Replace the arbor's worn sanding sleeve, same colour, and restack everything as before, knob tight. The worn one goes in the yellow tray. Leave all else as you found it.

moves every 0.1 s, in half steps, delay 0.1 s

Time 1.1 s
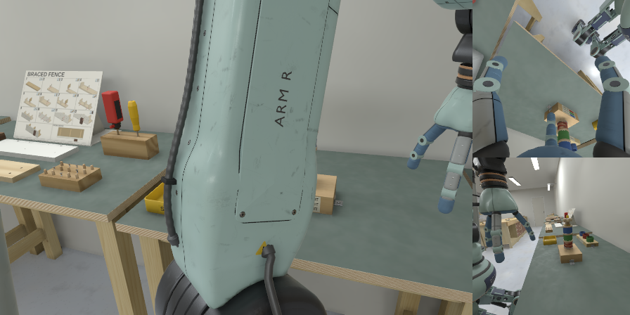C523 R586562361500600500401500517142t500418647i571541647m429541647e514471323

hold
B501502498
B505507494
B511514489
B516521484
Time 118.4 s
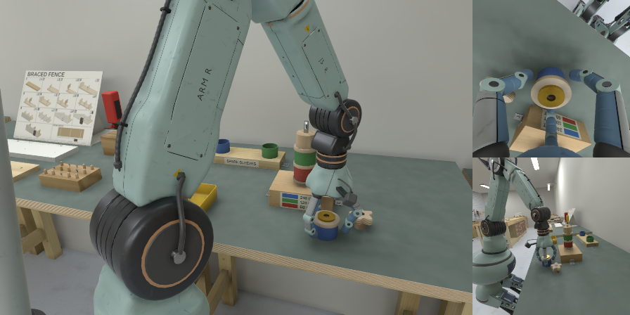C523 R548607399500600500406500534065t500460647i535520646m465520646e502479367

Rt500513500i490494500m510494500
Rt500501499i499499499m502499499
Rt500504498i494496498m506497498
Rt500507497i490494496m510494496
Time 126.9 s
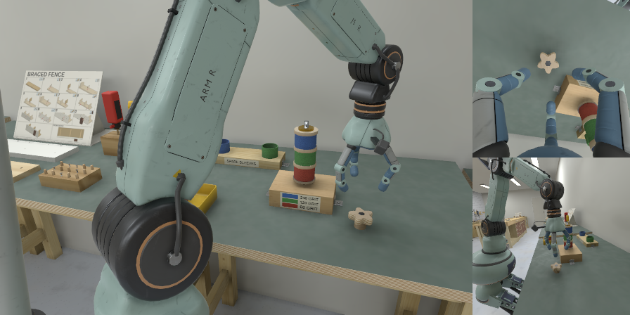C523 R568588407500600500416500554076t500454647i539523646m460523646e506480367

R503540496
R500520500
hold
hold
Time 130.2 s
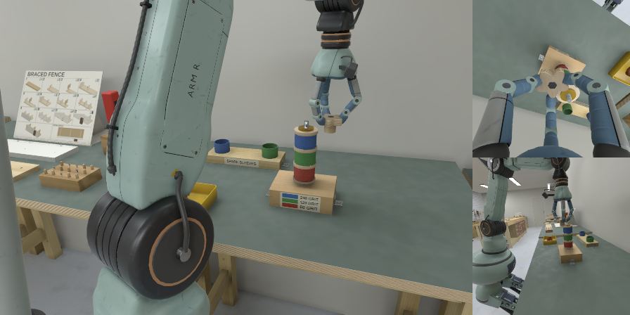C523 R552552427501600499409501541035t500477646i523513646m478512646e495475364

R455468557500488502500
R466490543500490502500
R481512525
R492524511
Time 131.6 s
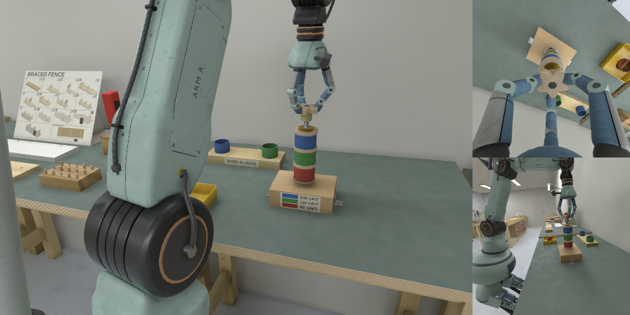C523 R543550439499600498406500534035t500477646i524513646m478513646e494477369

hold
R500502500
hold
hold
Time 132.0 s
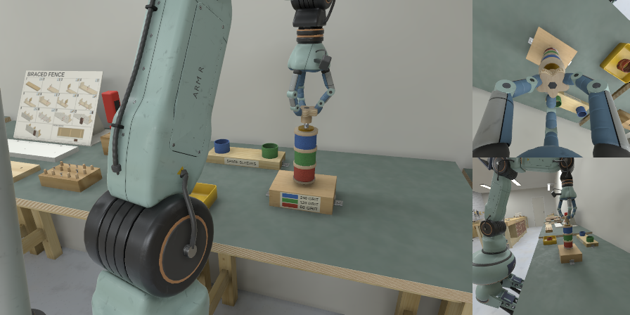C523 R543552439499600498406500534035t500477646i524513646m478513646e494477369

hold
R500504500
R500510500500502500500
R500508500500512500500
R502504498500524500500
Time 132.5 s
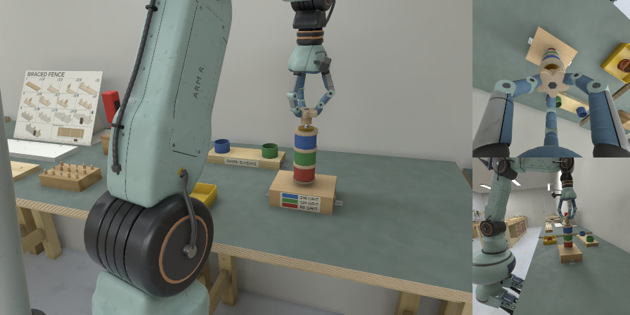C523 R543553439499600498406500535035t500477646i523513646m478513646e494478370

R500500498500530500500
R500500498500532500500
R500500498500532500500
R500500498500532500500i478491489
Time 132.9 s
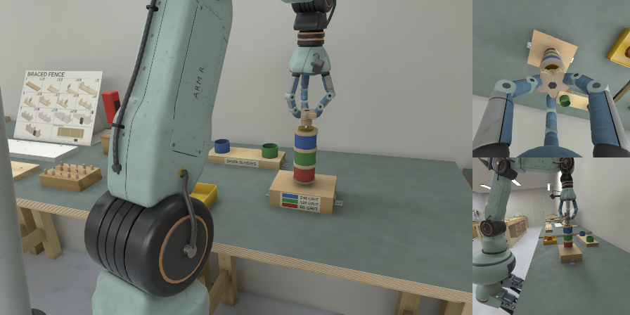C523 R543553439499600499415500553035t500477646i524513646m478513646e494478369

R500500498500530500500
R500500498500524500500
R498500500500514500500
R498500500
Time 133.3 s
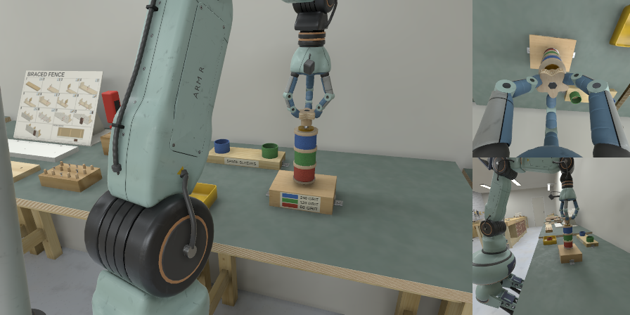C523 R544553439499600499429500570035t500477646i523514646m478513646e494477369

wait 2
Rt500507497i489495495m511496496
R496500501t500501500i499500500m501500500
R495500503t500498500i502501500m498501500
R493500505t500496500i503502500m497502500
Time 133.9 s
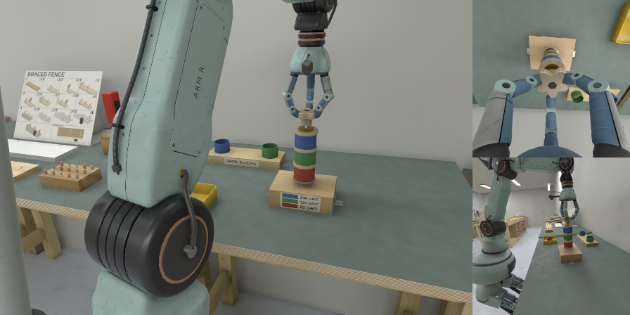C523 R544553439499600499430500572037t500476646i524514646m476513646e494477369

R490502508t500489500i509506500m491506500
R490502510t500475499i521513500m480512500
R488500512t500461497i528516500m473516500
R485500514t500460497i527516500m473516500
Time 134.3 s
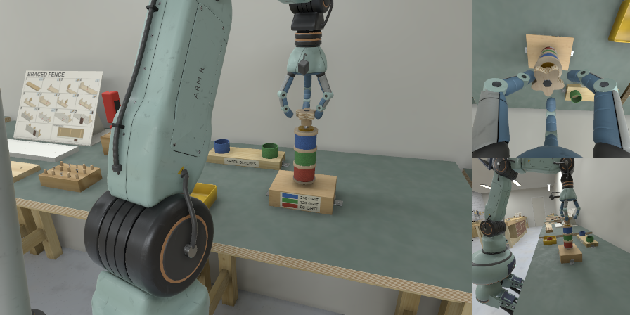C523 R542553441499600499430500571069t500457647i537522647m464520647e494478370

R485500518t500479499i517510499
R484502520t500496501
R482502519i502501500
R479500516
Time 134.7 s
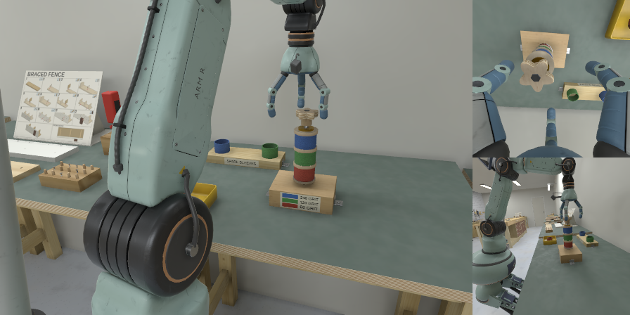C523 R538554444499600499430500571121t500430646i559534646m442533647e494478372

R470500499502498500500
R459500480502496498500
R450500487502494498500t500502501
R448500507500494500500t500503501
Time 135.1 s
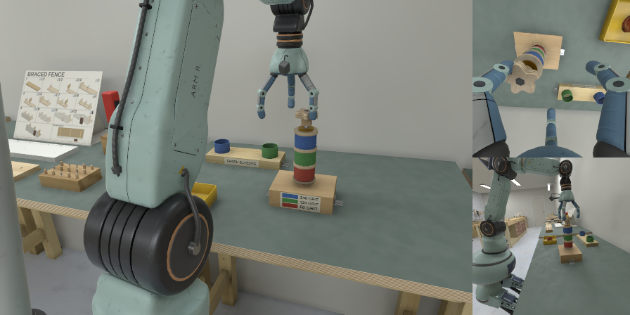C523 R531554443500600500428500570121t500430646i559534647m442534647e491477369

R460500529t500504501
R478500545500496500500t500505501
R502502547500494500500
R521502542500494500500t500503500
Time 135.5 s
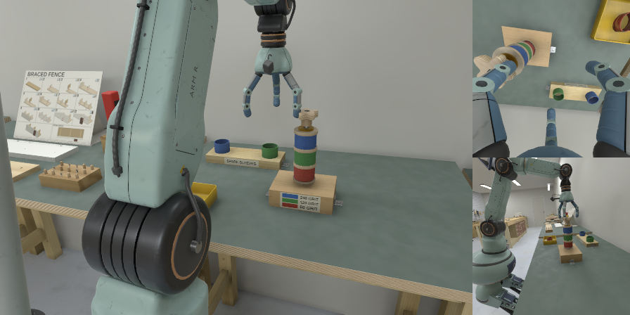C523 R524553450500600500426501567119t500432647i559534647m442534647e489477371

R540502526500494500500
R548500507502492500500
R544500481502494500500t500498500
R535500464500494500500t500497500
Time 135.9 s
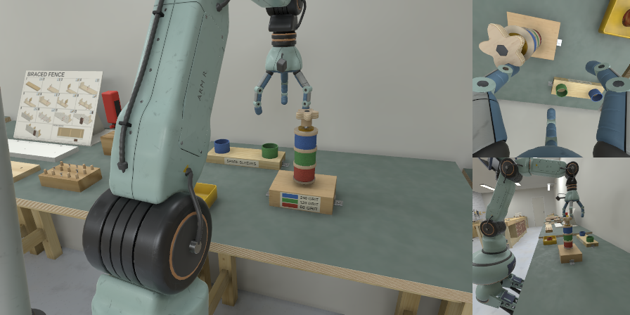C523 R532554454500600500423500564117t500436647i559534647m442534647e493481377

R515502450500494500500t500495500
R492502442500496500500t500494499
R468498450500496500500t500497499
R453498469500496500500t500499499
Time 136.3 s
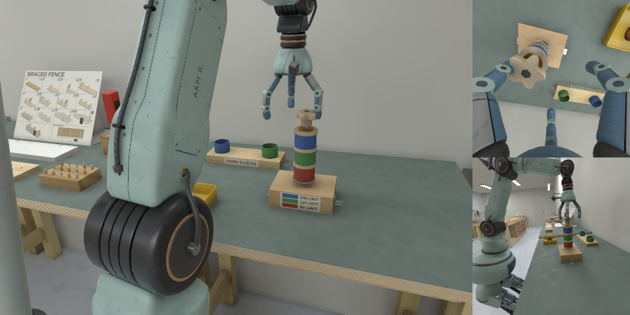C523 R534554444500600500420500560120t500431647i559534647m442534647e492478371

R448500495498496502500
R450502515498496502500
R465502534500496500500t500503501
R484500546500494500500t500505502
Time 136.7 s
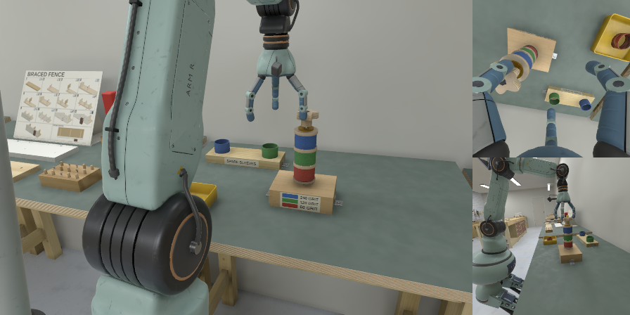C523 R524554444500600500418500557122t500428645i559534647m442534647e488475366

R510500546500492500500t500505501
R529502542500492500500
R543502520502494500500t500501500
R549502499502494500500t500499500
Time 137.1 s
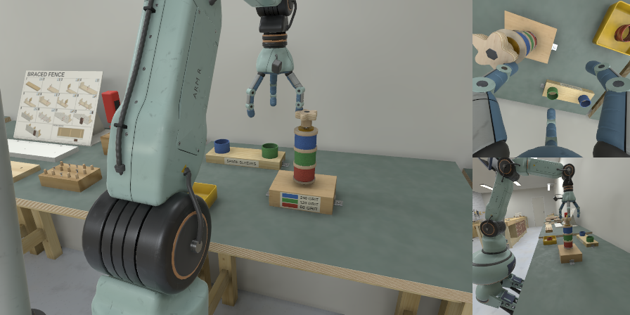C523 R526554453500600499416500554118t500435647i559534647m442534647e490479374

R543500475500494500500
R532502459500494500500t500496500
R510502447500494500500t500494499
R486498443500496500500t500495499
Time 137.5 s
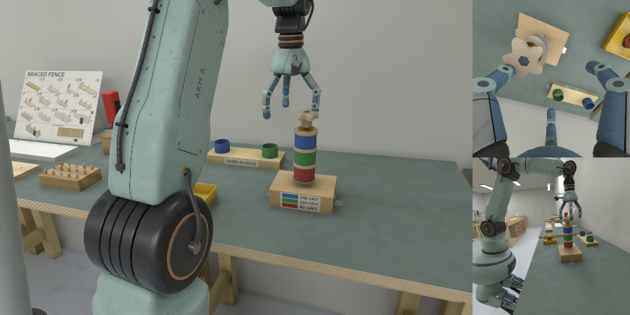C523 R534554447500600500413500549118t500434647i559534647m442534647e493479373

R463498457500496500500t500497499
R452500475500496500500
R449502499498496500500t500502500
R454500520498496500500
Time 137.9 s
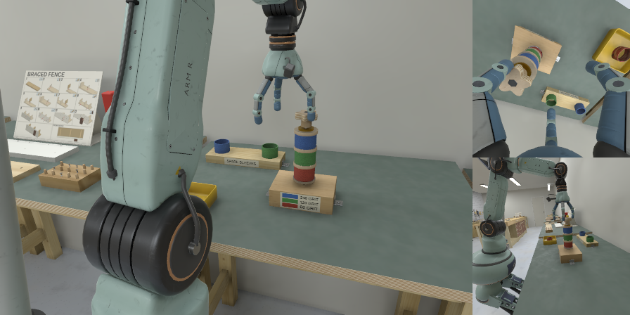C523 R527554440500600500411500546123t500427646i559534647m442534647e488474364

R471500539500496500500t500505501
R491500549500494500500t500506501
R516502548500492502500
R534502535502492502500
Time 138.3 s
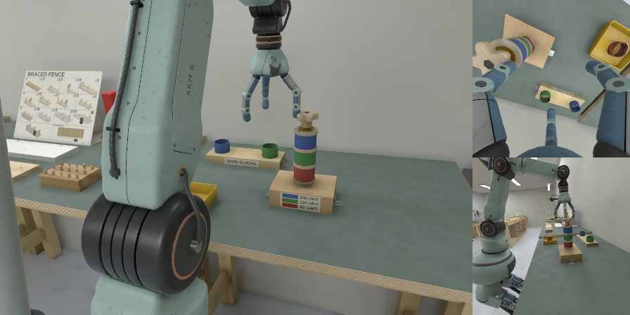C523 R522554447501600499410501543119t500433646i559534647m442534647e488475368

R546502514502494500500
R550500493500494500500
R542500471500494500500t500497500
R527500452500494500500
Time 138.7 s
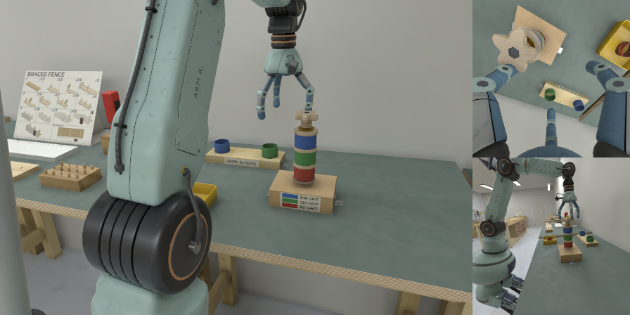C523 R531554449500600500408500539117t500436647i559534647m442534647e492479373

R500500443500496500500t500496500
R479500447500496498500t500497500
R460500462500496500500
R450500483500496500500
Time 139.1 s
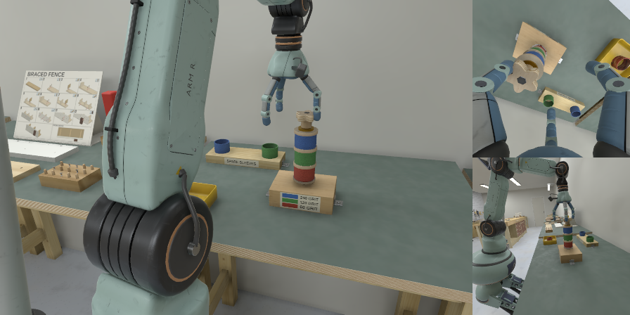C523 R530555439500600500406500535121t500429646i559534647m442534647e489475366

R452500508500494500500t500503501
R459500527500494500500
R478500543500494500500t500506501
R499502551498494500500
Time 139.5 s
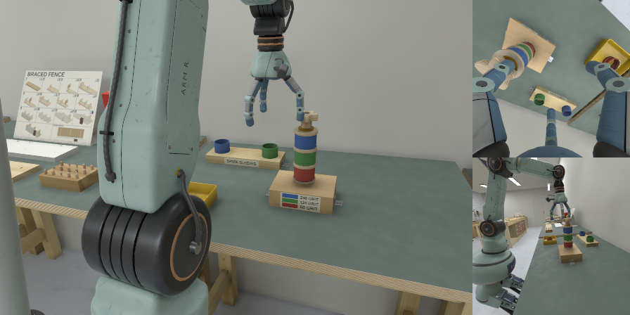C523 R521554440500600500405500532121t500430647i559534647m442534647e486473362

R522502545500492502500t500502500
R539502529502492502500t500500499
R548500507500494500500
R547500486500494498500t500497499
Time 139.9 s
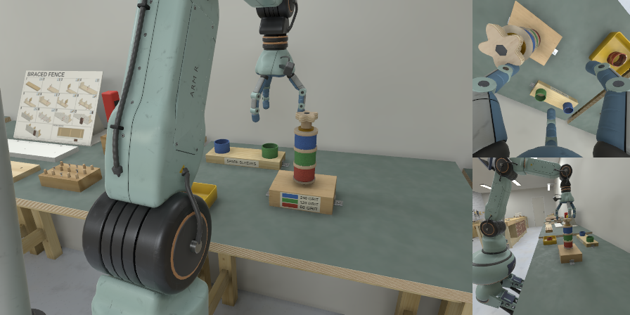C523 R526555448500600500404500527117t500436647i559534647m442534647e489477371

R537500464500494500500t500495499
R525500452500496500500t500494499
R519500463t500496499
R522498482
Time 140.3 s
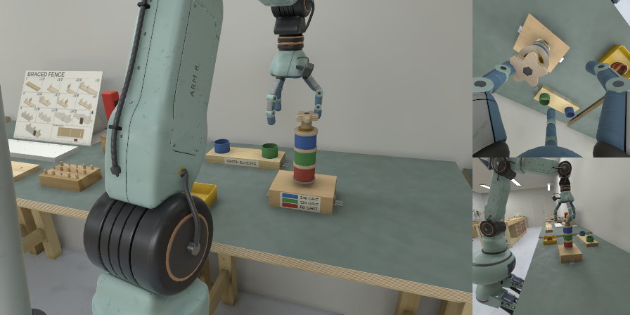C523 R533555441500600500403500523120t500432646i559534647m442534647e491476368

R532498494500500500500t500499500
R537500497t500501501
R531500495
R523498496
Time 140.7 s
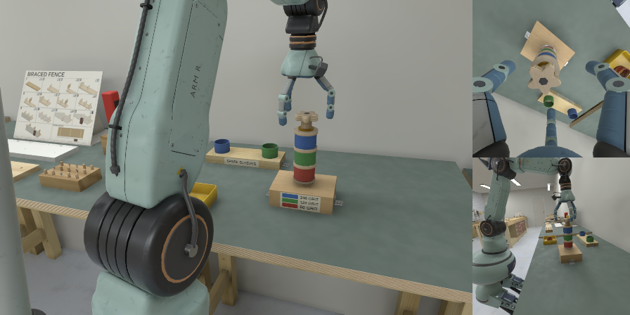C523 R540555440500600500403500523120t500431646i559534647m442534647e492476368

R513498498t500501500
hold
hold
hold
R500502500500488500500t500512500i490494500m510494500
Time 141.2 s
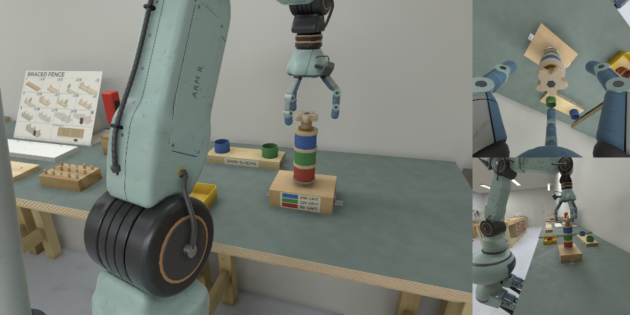C523 R542554439500600500403500523120t500432647i559534647m442534647e494477369

R500502500500476500500
R500500498500482500500i491494500m510494500
R500500498t500505500i490494500m510494500
R500500500t500503500i490494500m510494500
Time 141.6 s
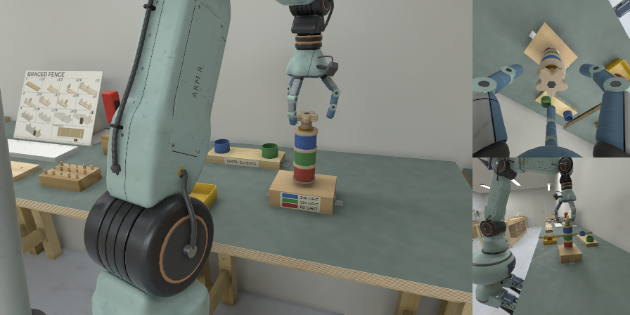C523 R542554439500600500401500512098t500443647i550529647m451529647e494477369

Rt500504500i490495500m510494500
Rt500507500i490494500m510494500
Rt500508500i489494500m510494500
Rt500511500i489494500m511494500
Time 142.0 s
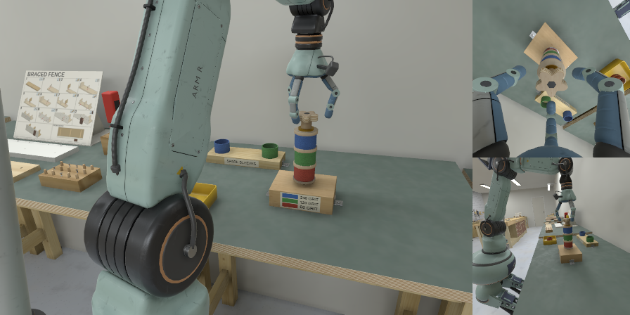C523 R542555439500600500401500512078t500448647i539522647m462522647e494477369

Rt500512500i489494500m511494500
Rt500512500i489494500m511494500
Rt500512500i489493500m511494500
Rt500512500i489493500m511494500
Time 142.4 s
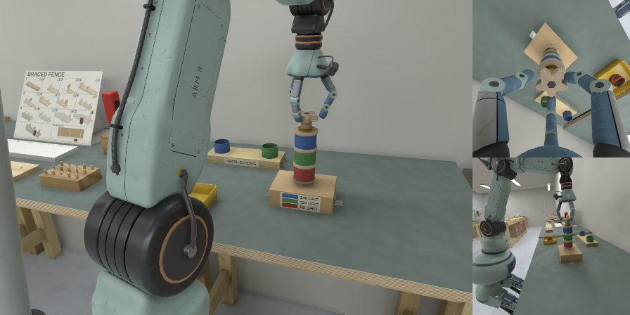C523 R542555439500600500401500512050t500462647i526515647m474515647e494477369

Rt500512500i499500499m501500499
Rt500512500
Rt500503499i490495496m510494496
Rt500510495i477487490m523486490
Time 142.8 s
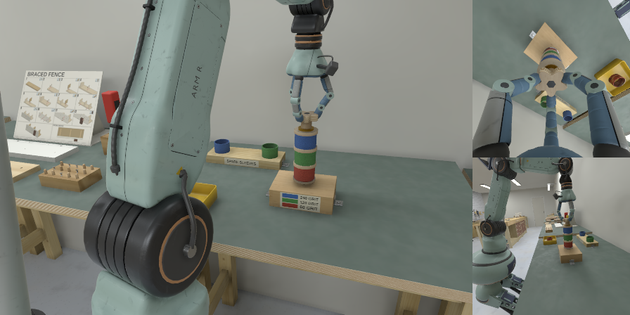C523 R542554439500600500401500512039t500474647i524514648m476514648e494477369

Rt500518490i468480482m533480482
Rt500522488i466481478m535481478
Rt500523489i467483480m534483479
hold
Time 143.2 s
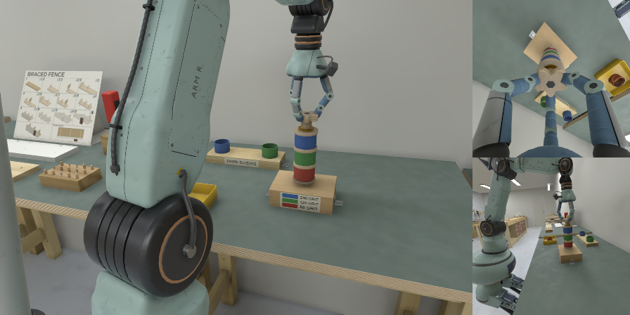C523 R542555439500600500401500512035t500474646i522511647m477512647e494477369

hold
R504500501500514498500
R504500501500530498500
R504500501500536500500
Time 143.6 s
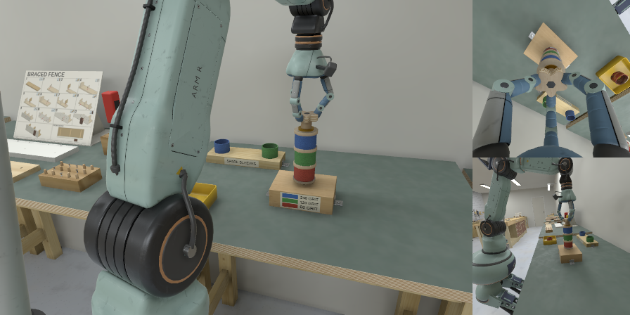C523 R542555439500600500402500520035t500474646i522511647m478512647e494477369

R504500499500538500500
R504500499500538500500
R504500499498538498500
R504500499498538498500
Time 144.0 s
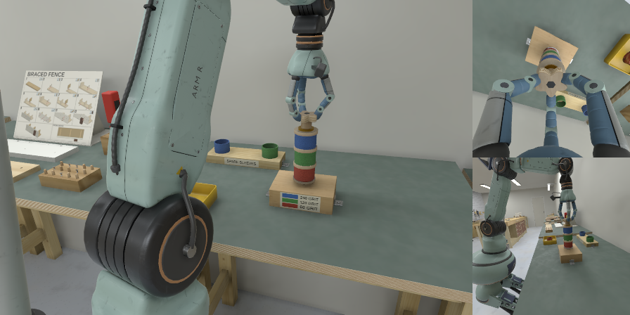C523 R543555439499600500411499546035t500475646i522511647m478512647e494477369

R502498498500538500500i466484480
R502498498500538500500
R503500496500538500500
R503500496500536500500
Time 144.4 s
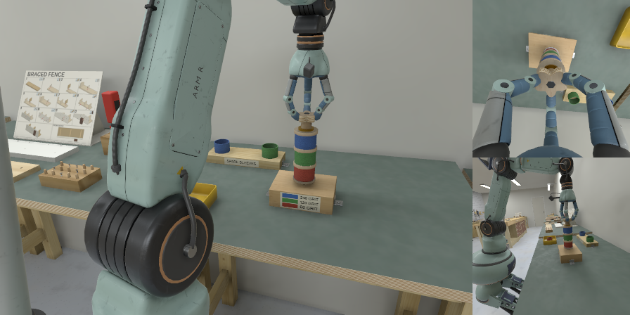C523 R543555439500600500428500569035t500474646i522511647m478512647e494477369

R503498496498536500500t500519490i469486482m532485482
R503498496498538500500t500522489i466484480m534483479
R503500496498538500500
R501498496500536498500
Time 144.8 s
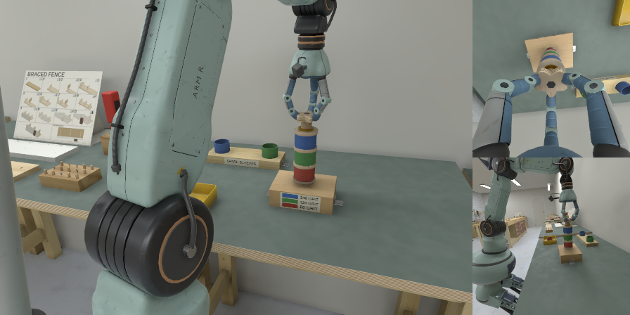C523 R544555439500600500449500586035t500475646i522512647m478513647e494477369

R501498496500538500500
R501498496498538500500
R501498496498536500500
R499498496498538500500t500521490i464486479
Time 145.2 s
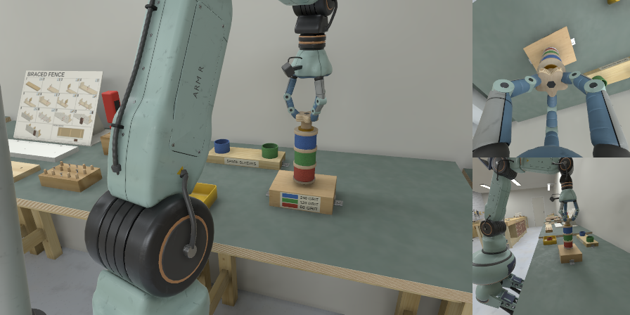C523 R544555439500600500475500597035t500475646i524510647m479514647e494477369

R499500496498538500500
R497500495500538500500i462488479m531480480
R497498495500538500500
R497498495498530500500i461490479
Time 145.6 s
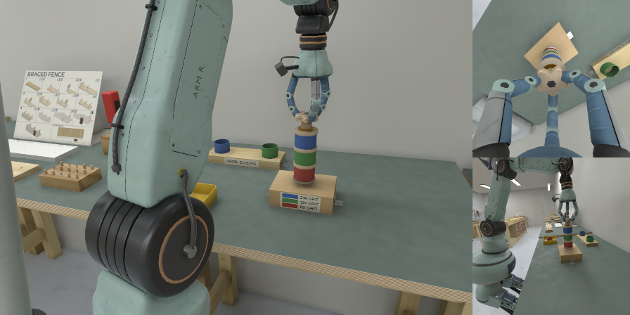C523 R545555438500600501501499600035t500475646i525510648m481515647e494477369

R494500497498520500500
R494500497498516500500
R494500499498516500500i459491478m529479480
R494500499498516500500
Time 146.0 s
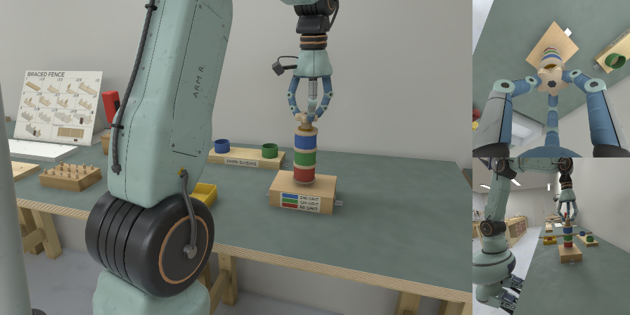C523 R545555438500600500514500599034t500476646i526510648m481515647e494477368

R494500499500516500500
R494500499500518500500t500519490i458492478m529478480
R494500499498518500500
R494500499498516500500
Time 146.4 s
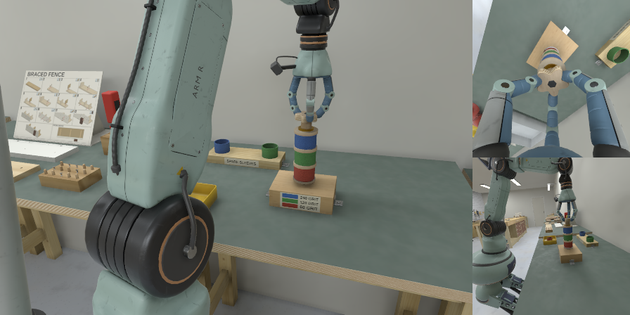C523 R545555438500600501524499597034t500476645i526510648m481514647e494477368

R494500499498516500500t501519491i457493478m529478480
R494500501498518502500
R498500502500496500500t501518491i456494477
hold
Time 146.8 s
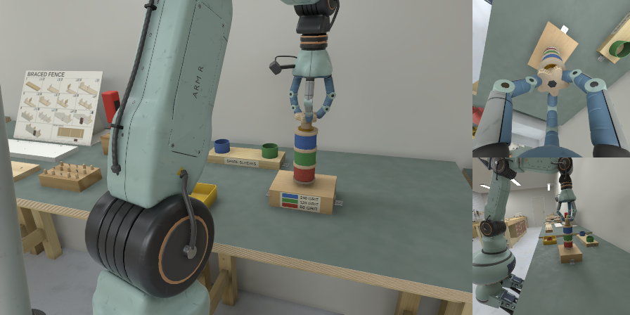C523 R545555437500600501530499595034t500476645i526510648m481513647e494477368

R498500500
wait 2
R498498500t501510496i474492489m518488491
Rt500501500i497500500m502499500
Rt500498500i501501500m499501500
R498498500t500496500i503502500m497502500
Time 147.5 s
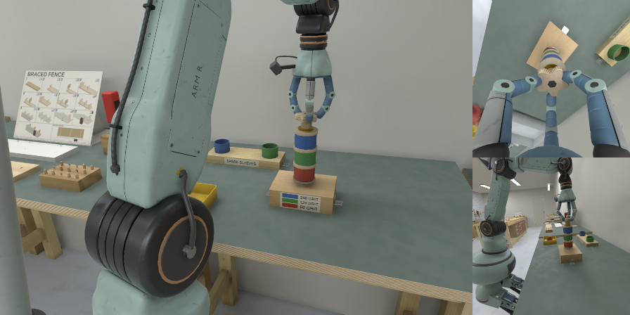C523 R545555438501600501525499597035t500476646i526511648m479512648e494477368

Rt500490500i507506499m490506499
Rt500476500i516513498m478512498
Rt500474500i514512498m482510499
R500498500t500485500i508507499m489506499
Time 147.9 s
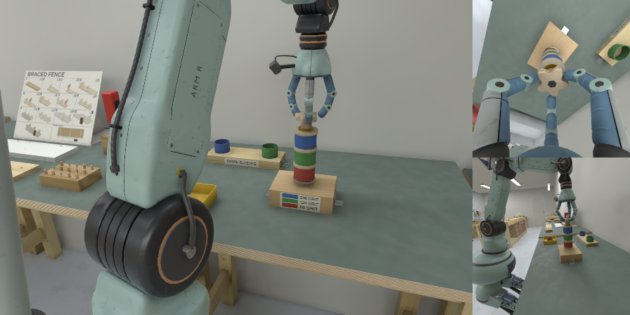C523 R545554438501600501526499596056t500465646i533516648m470518647e494477368

R500486500t500499500i501502499
R500468500t500505501
R499440494m501499500
R496416487t500502500
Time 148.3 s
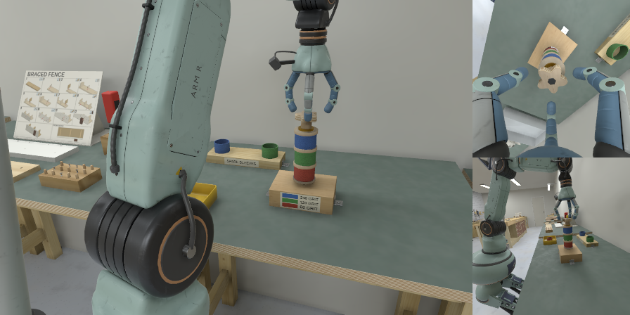C523 R545551438501600501527499596079t500452646i541523646m459524646e494476368

R492408476
R487416469
R489436474
R493462484
